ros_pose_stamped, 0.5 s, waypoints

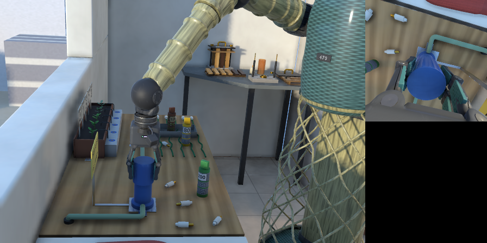R 957 -42 115, 0 0 -100, 82 -57 0, 57. Camera 1538 829 633, -60 -73 -33, -78 62 6
pose: {position: {x: 0.9567, y: -0.0423, z: 0.1148}, orientation: {x: 0.887, y: 0.462, z: 0.001, w: 0.002}}
gripper: {position: 0.0567}

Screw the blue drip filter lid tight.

pose: {position: {x: 0.9568, y: -0.0407, z: 0.1141}, orientation: {x: 0.938, y: 0.347, z: 0.001, w: 0.002}}
gripper: {position: 0.0448}
